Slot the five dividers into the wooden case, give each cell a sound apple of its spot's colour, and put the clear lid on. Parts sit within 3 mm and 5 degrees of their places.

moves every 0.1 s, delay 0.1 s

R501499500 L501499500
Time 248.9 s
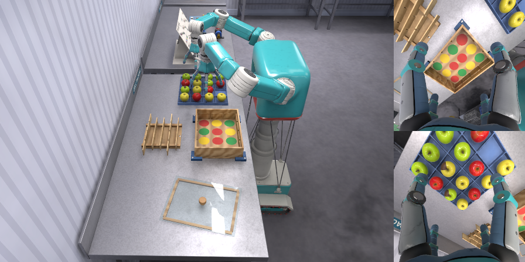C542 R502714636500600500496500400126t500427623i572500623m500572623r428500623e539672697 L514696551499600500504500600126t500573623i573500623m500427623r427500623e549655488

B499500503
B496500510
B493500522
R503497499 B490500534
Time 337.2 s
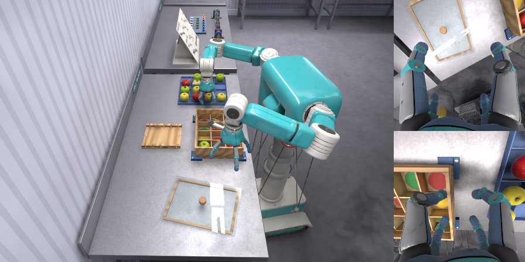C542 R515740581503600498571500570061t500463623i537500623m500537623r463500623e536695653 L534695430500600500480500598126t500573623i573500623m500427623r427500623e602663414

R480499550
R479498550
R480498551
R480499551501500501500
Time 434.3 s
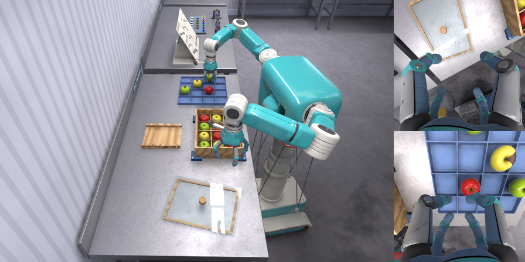C542 R523736624500600501571499570038t500474623i525500623m500525623r475500622e567682681 L534695430500600500480500598086t500553624i546500624m500454624r454500624e602663414

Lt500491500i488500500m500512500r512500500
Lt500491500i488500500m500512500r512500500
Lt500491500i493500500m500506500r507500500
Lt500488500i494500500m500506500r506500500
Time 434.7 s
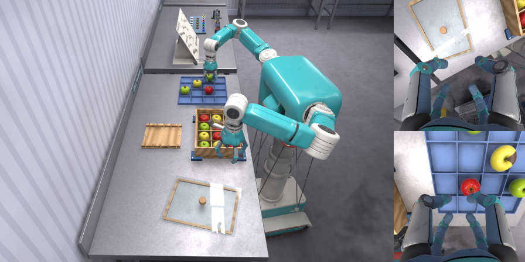C542 R523736624500600501571499570040t500473623i526500623m500526623r474500623e567682681 L534695430500600500480500598062t500542624i533500624m500467624r467500624e602663414

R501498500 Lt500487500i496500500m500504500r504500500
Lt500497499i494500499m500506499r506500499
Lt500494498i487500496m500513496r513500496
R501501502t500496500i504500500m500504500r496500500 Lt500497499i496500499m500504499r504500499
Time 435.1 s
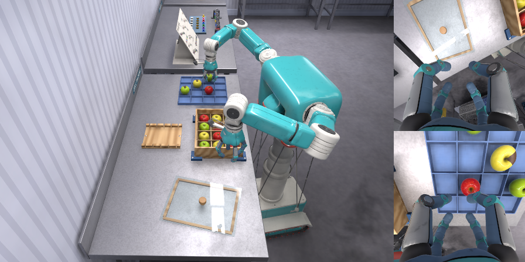C542 R523736624500600501571499570040t500473623i526500623m500526623r474500623e567682681 L534695430500600500480500598046t500532623i527500623m500472623r473500623e602663414

R500510513t500489500i511500500m500511500r489500500 Lt500490498i492500497m500508497r508500497
R498520523499500500500t500490500 Lt500501500i504500501m500496501r496500501
R498529520 Lt500500501i506500502m500494502r494500502
R499532512 Li507500502r493500502
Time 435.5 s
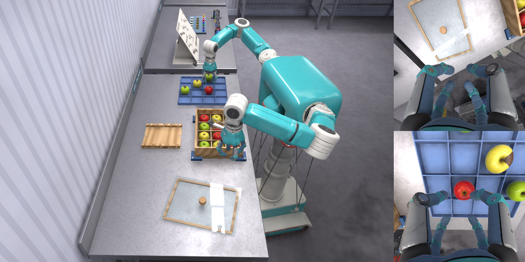C542 R522742631500600500571500570058t500464623i535500623m500535623r465500623e571681683 L534695430500600500480500598035t500527622i522500621m500478621r478500621e602663414

R500521505 Lt500500501m500496501
hold
R501499500
hold
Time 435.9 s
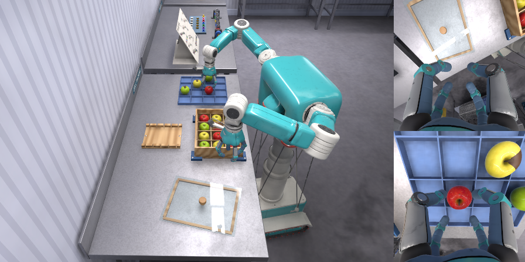C542 R522750633500600500571500570061t500463623i537500623m500537623r463500623e572683684 L534695430500600500480500598042t500528623i528500623m500472623r472500623e602663414

R501500500
R500507500
R500515500
R500517500
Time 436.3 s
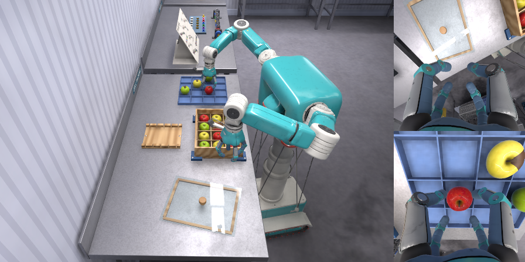C542 R522752633500600500571500570061t500463623i537500623m500537623r463500623e571684684 L534695430500600500480500598042t500528623i528500623m500472623r472500623e602663414

R501516500501500500500
R501510500
R501504500
hold
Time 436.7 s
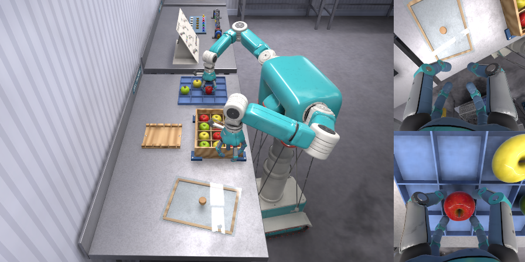C542 R522758633500600501571499570061t500463623i537500623m500537623r463500623e570687684 L534695430500600500480500598042t500528623i528500623m500472623r472500623e602663414

hold
R500499500t500504500i496500500m500496500r504500500
Rt500508500i492500500m500492500r508500500
Rt500505499i493500499m500493499r507500499
Rt500503500i498500500m500497500r502500500
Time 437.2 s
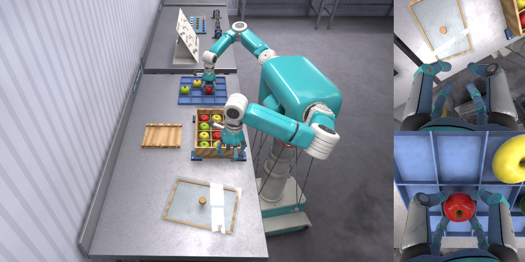C542 R522759633500600501571499570052t500467623i532500623m500533623r467500623e570687684 L534695430500600500480500598042t500528623i528500623m500472623r472500623e602663414

Rt500504499i497500499m500495499r504500499
Rt500510498i488500497m500487497r513500497
Rt500515495i480500493m500479493r521500493
Rt500516494i479500492m500477491r523500491
R501497500
R501487500r522500492
R501474500i481500493
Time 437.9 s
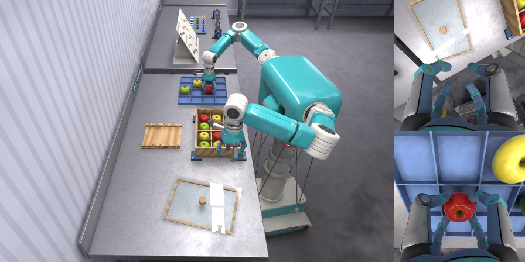C542 R522758633500600501571499570049t500470623i530500622m500532623r468500623e570687684 L534695430500600500480500598042t500528623i528500623m500472623r472500623e602663414

R501461498
R502453494
R503456481
R504465467
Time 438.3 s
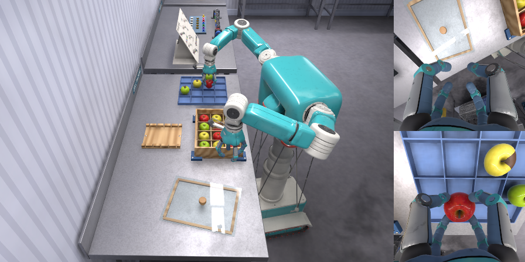C542 R522743631500600501571499570049t500470623i530500622m500532623r468500623e571682684 L534695430500600500480500598042t500528623i528500623m500472623r472500623e602663414

R504479455e467505483
R504491449499500500500
R505497447
R505498447
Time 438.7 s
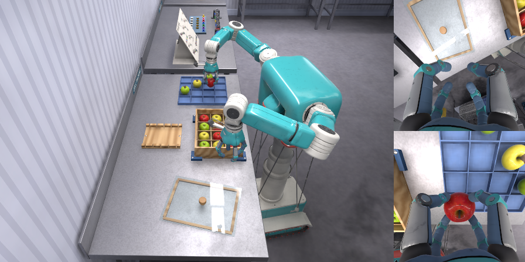C542 R524734613500600501571500570049t500470623i530500622m500532623r468500623e559684676 L534695430500600499480500598042t500528623i528500623m500472623r472500623e602663414

R505499447
R505499447
R506499448
R506498448499500500500
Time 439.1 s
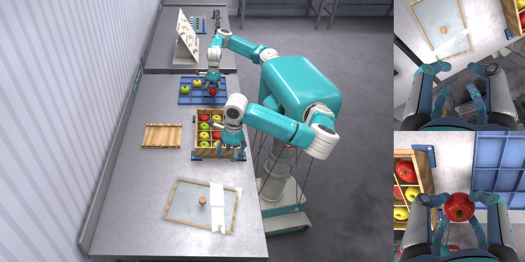C542 R526734590500600501571500570049t500470623i530500622m500532623r468500623e541689660 L534695430500600499480500598042t500528623i528500623m500472623r472500623e602663414

R505498448
R505498448
R505499447
R505499447499500500500
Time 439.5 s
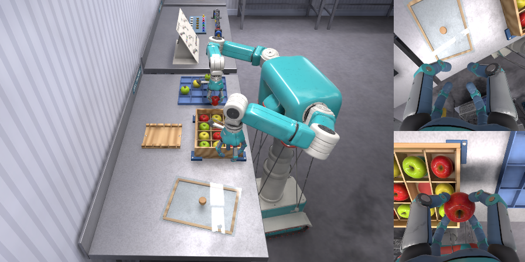C542 R528734564500600500571500570049t500470623i530500622m500532623r468500623e528690632 L534695430500600499480500598042t500528623i528500623m500472623r472500623e602663414

R505502449
R505508452
R504518467
R502524483i481501493m499477491r522501492
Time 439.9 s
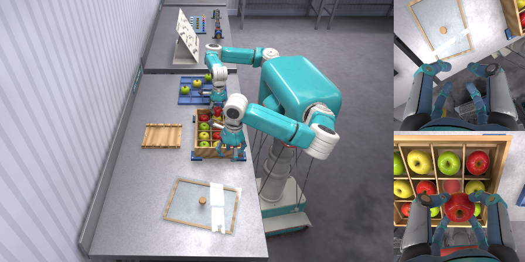C542 R530736545500600500571500570049t500470623i530500622m500532623r468500623e526691616 L534695430500600499480500598042t500528623i528500623m500472623r472500623e602663414

R501517495i481501493m499477491r522501492
Ri481501493m499477491r522501492
Ri481501493m499477491r522501492
Ri481501493m499477491r522501492
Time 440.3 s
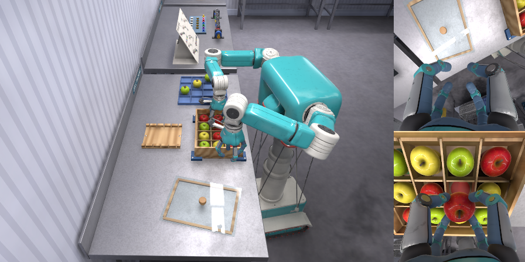C542 R530743540499600500571501570049t500470623i530500622m500532623r468500623e525695612 L534695430500600500480500598042t500528623i528500623m500472623r472500623e602663414

Ri481501493m499477491r522501492
Ri481501493m498477491r522501492
R501505500501500500500i481501493m498477491r522501492
R502517500502500500500i481501493m498477491r522501492
R502524500i481501493m498477491r522501492
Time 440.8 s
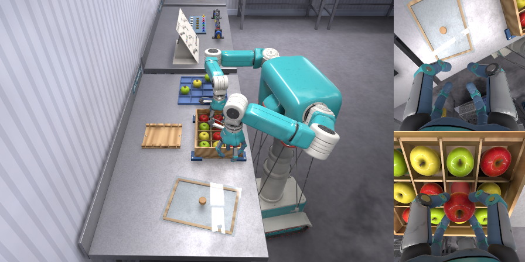C542 R530744540499600500571500570049t500470623i530500622m500532623r468500623e525696612 L534695430500600500480500598042t500528623i528500623m500472623r472500623e602663414

R501524500i481501493m498477491r522501492
R501519501i481501493m498477491r522501492
R501512500i481501493m498477491r522501492
R500505500i481502493m498477491r522502492
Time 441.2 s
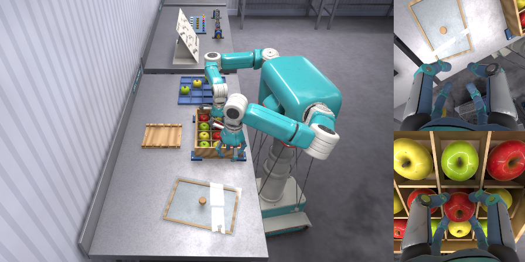C542 R531754540500600501571499570049t500470623i530500622m500532623r468500623e526701611 L534695430500600500480500598042t500528623i528500623m500472623r472500623e602663414

R500501500i481502493m498477491r522502492
Ri481502493m498477491r522502492
Ri481502493m498477491r522502492
Ri481502493m498477491r522502492
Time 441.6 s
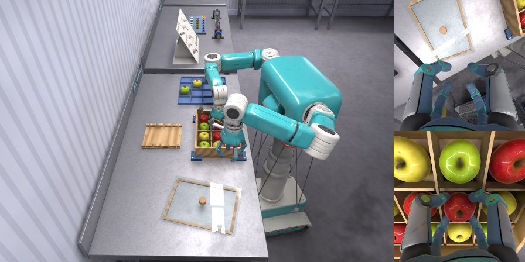C542 R530756540499600501571499570049t500470623i530500622m500532623r468500623e526702611 L534695430500600500480500598042t500528623i528500623m500472623r472500623e602663414

R501500500i481502493m498477491r522502492
R502502500i481502493m498477491r522502492
R502503501t500507498i490501498m499488497r512501497
Rt500501500i499500500m500499500r501500500
Rt500499500i501500500m500501500r499500500
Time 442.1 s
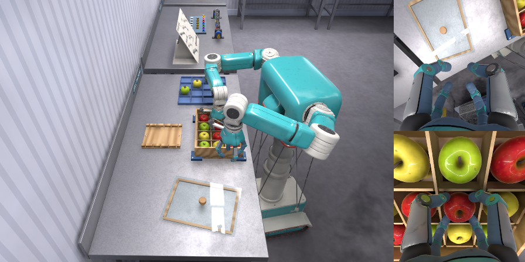C542 R531758540500600501571499570049t500470623i530500622m500532623r468500623e526703612 L534695430500600500480500598042t500528623i528500623m500472623r472500623e602663414

R500497500t500498500i502500500m500502500r498500500
R500491500
R501482500
R502473500t500499500
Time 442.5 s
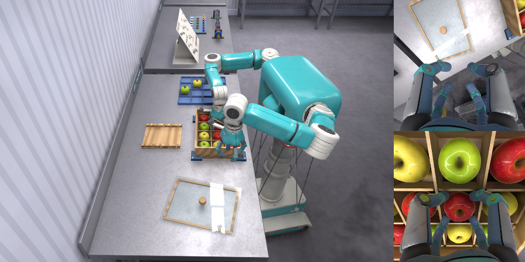C542 R530756540499600501571499570054t500467623i532500623m500534623r466500623e526702612 L534695430500600500480500598042t500528623i528500623m500472623r472500623e602663414

R501466501i501500500
R501468513502500500500i500500501m500499500r501500500
R500479535504500500500
R500495543505500499500
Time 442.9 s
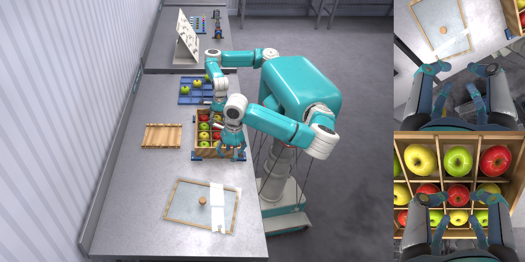C542 R531744542499600502571499570055t500467623i533500623m500534623r466500623e525695613 L534695430500600500480500598042t500528623i528500623m500472623r472500623e602663414

R500511534504500499500
R501515519i500500499
R501508507
hold
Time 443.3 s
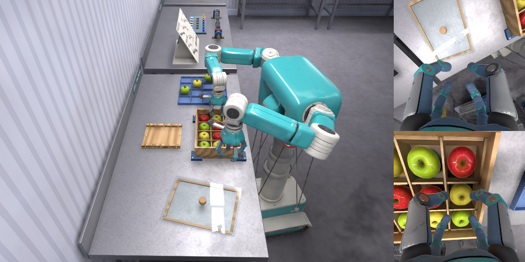C542 R530747557500600508571495570054t500466623i533500623m500534623r467500623e526696625 L534695430500600500480500598042t500528623i528500623m500472623r472500623e602663414

hold
hold
R500510501501500501500
R500520503502500501500
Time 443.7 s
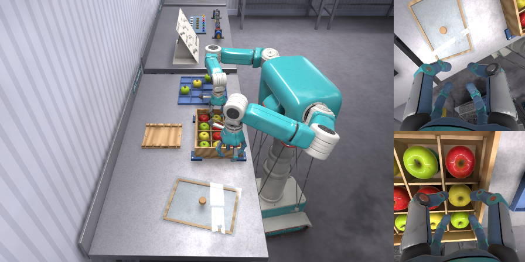C542 R530747557500600508571495570054t500466623i533500623m500534623r467500623e526696625 L534695430500600500480500598042t500528623i528500623m500472623r472500623e602663414

R501522503
R501517502
R501510501
R501504500
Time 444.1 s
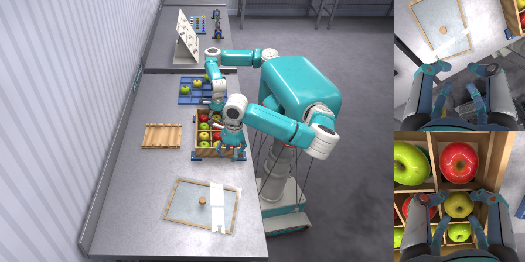C542 R530756558500600510571494570054t500467623i533500623m500534623r467500623e526701625 L534695430500600500480500598042t500528623i528500623m500472623r472500623e602663414

hold
hold
Rt500504500i497500500m500496500r504500500
Rt500505500i496500500m500495500r505500500
Rt500505500i501500500m500495500r502500500
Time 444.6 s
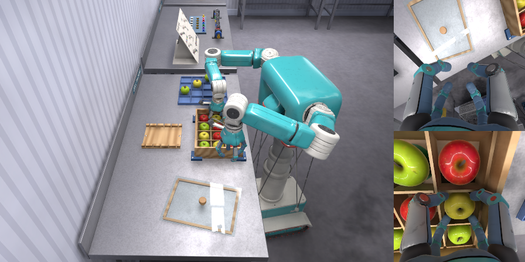C542 R530757558499600509571494570053t500467623i533500623m500533623r468500623e526702625 L534695430500600500480500598042t500528623i528500623m500472623r472500623e602663414

Rt500502499i497500499m500496499r504500499
Rt500508497i488500497m500488496r512500496
Rt500514495i479500493m500480492r520500493
Rt500516494i478500492m500478491r522500491
R501497500r521500492e500496499
R501495500m500480492
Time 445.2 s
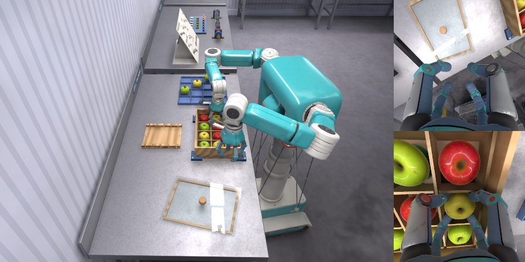C542 R530757558499600509571494570046t500470623i531500622m500529623r471500623e526701625 L534695430500600500480500598042t500528623i528500623m500472623r472500623e602663414

R501495500m500481493
R502497501
hold
R502498500
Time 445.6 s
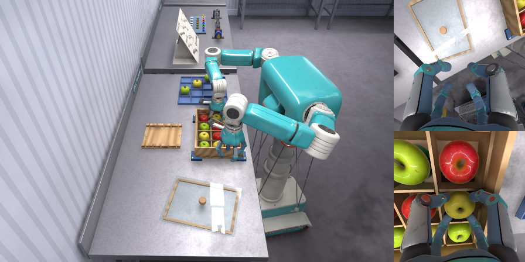C542 R530756558499600509571494570045t500470623i531500622m500528622r471500622e526700625 L534695430500600500480500598042t500528623i528500623m500472623r472500623e602663414

hold
R501498500
hold
R500498500500500497500
R500498500501500493500
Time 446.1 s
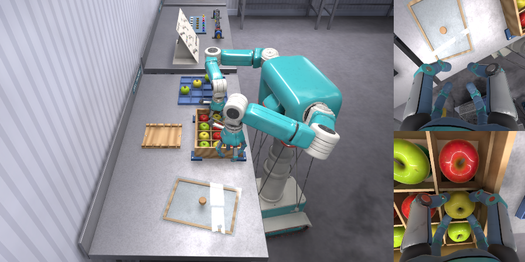C542 R531756558499600509571494570045t500470623i531500622m500528622r471500622e526700625 L534695430500600500480500598042t500528623i528500623m500472623r472500623e602663414

R500499500501500491500
R501499499501500491500
Ri479499492m501482493r519499493
R501498500500500498500i479499492m501482493r519499493
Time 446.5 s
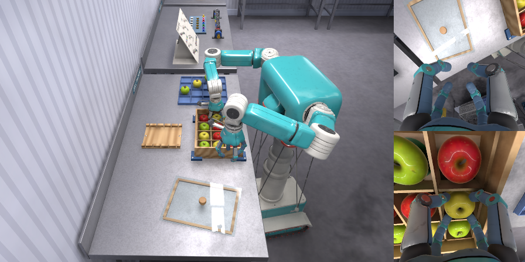C542 R531756558512599511570483570045t500470623i531500622m500528622r471500622e526701624 L534695430500600500480500598042t500528623i528500623m500472623r472500623e602663414

Ri479499492m501482493r519499493
Ri479498492m501482493r519498493
R501499501i479498492m501482493r519498493 L501499500500499500500
R501501501i479498492m501482493r519498493 L499502500500495500500
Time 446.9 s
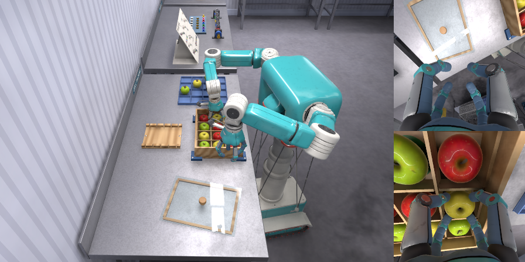C542 R531755558513599511570483570045t500470623i531500622m500528622r471500622e526702624 L534695430500600500480500598042t500528623i528500623m500472623r472500623e602663414

R500503501t500511496i484499495m501486495r515499495 L496506499500490500500
Rt500504499i494500499m500495499r505500499 L494509499500485500500
Rt500499500i501500500m500501500r499500500 L494510499500482500500
R501498500t500498500i502500500m500502500r498500500 L493511499500482500500
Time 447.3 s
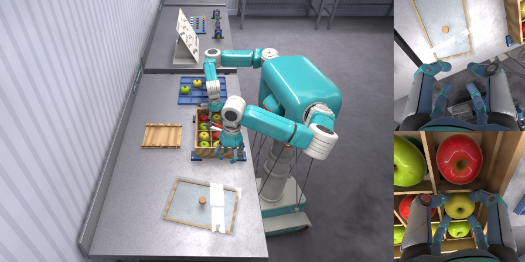C542 R531756558513599511570483570045t500470623i531500623m500529622r471500623e526702624 L532698430500600499466500594042t500528623i528500623m500472623r472500623e601664414

R500495500t500498500i502500500m500502500r498500500 L493511499500482500500
R499487499 L492510499500482500500
R499478498 L493510498500481500500
R500470500t500499500m500503500r498500500 L493511498500481500500
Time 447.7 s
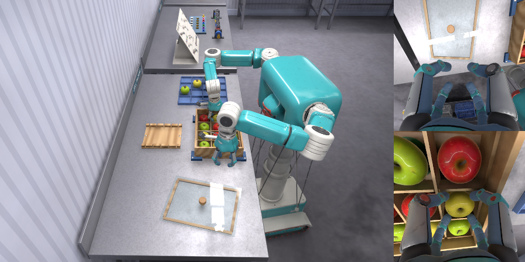C542 R530753558513599511570483570050t500467623i533500623m500531623r469500623e526699624 L528704429500600500439500579042t500528623i528500623m500472623r472500623e598666414

R501464505 L493511498500482501500
R500462518500500501500t500499500i501500500r498500500 L493511499500482500500
R497463532499500501500t500496500i504500500m500505500r495500500e508474531 L493510499500482500500e496503502
R494472543498500502500t500487500i513500500m500513500r487500500e514478545 L493510499500482500500e494501503
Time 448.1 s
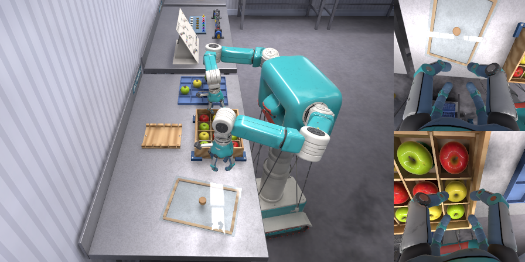C542 R530738563512599511570484570054t500466623i534500623m500533623r467500623e528690631 L525710428500600500419500559042t500528623i528500623m500472623r472500623e595667415

R493481550497500504500t500480500i520500500m500520500r479500500 L493510499500482500500
R492488553497500504500t500475500i526500500m500526500r474500500 L493511499500481500500
R490491554497500503500t500473500i528500500m500528500r472500500 L493511499500481500500
R490492553498500503500t500482501i522500500m500522500r478500500 L493510499500482501500
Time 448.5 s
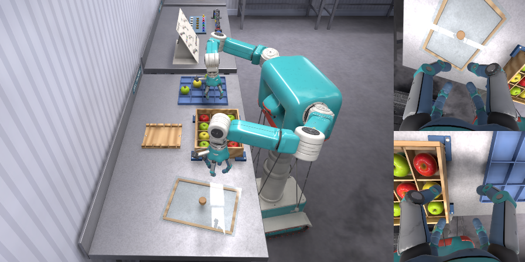C542 R526731582508599506571490570090t500448623i551500623m500551623r449500624e534686649 L522714428501600500407501537042t500528623i528500623m500472623r472500623e593668416

R491491553498500504500 L494510499500482501500
R491491554498500504500t500495499 L494510499500482500500
R491491553498500503500 L494510498500482500500
R492493546498500503500t500498499 L494510499500482500500
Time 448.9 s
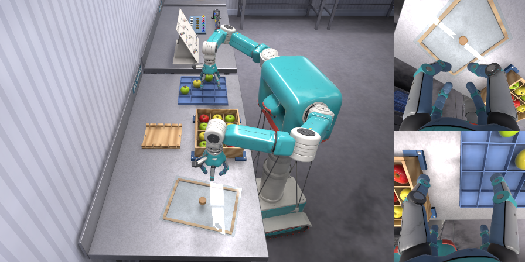C542 R521727608503600502571497570126t500428624i573500623m500573623r427500623e554683672 L518720427500600500400500507042t500528623i528500623m500472623r472500623e590670417

R494494536 L495509499500482500500
R497495520499500501500 L496508499500481500500
R499497507 L496509499500481500500
L496509499500482500500
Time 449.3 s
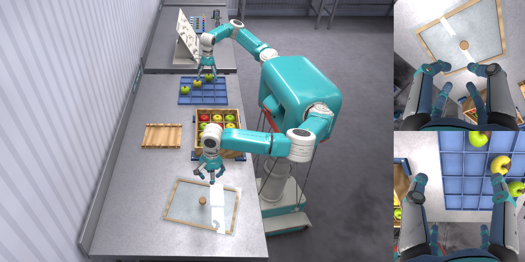C542 R518726620500600500571500570126t500427623i573500623m500573623r427500623e561681678 L516724426500600500402500482042t500528623i528500623m500472623r472500623e588672418

L496508499500482500500
L496508499500482500500
L496512499500484500500
L493527499500490500500
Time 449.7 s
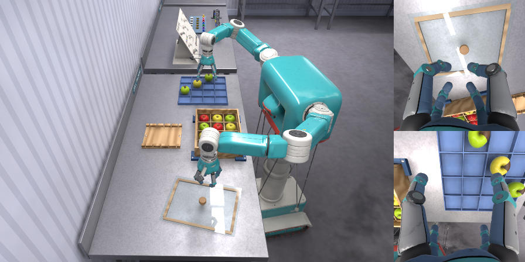C542 R518726621500600500571500570126t500427623i573500623m500573623r427500623e562681678 L514728426500600500410500456042t500528623i528500623m500472623r472500623e586673418

L490541498
L493542498e491516503
R501499500 L498534500e494513501
L501518501500500501500
